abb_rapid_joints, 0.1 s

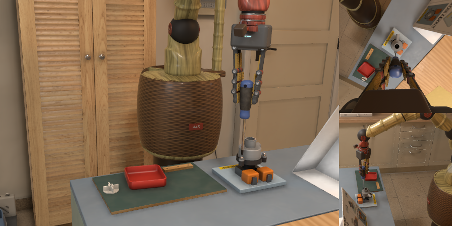R joints 6 24 24 74 -1 57 -138, 694 -73 248, 2 -1 -100, 74 68 0, 30. Torso joints 257. Base. Camera 1520 -568 445, -91 32 -26, 32 95 2
MoveAbsJ [6.1,23.7,24.2,73.9,-0.7,56.9,-138.3], vmax, fine, tool0;
g_MoveTo 30.4;
Set_torso [256.8];
Set_base [0.0,0.0,0.0];

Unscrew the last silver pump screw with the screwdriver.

MoveAbsJ [5.8,24.6,23.8,73.0,-1.3,58.0,-108.5], vmax, fine, tool0;
g_MoveTo 21.0;
Set_base [0.2,-0.1,0.0];
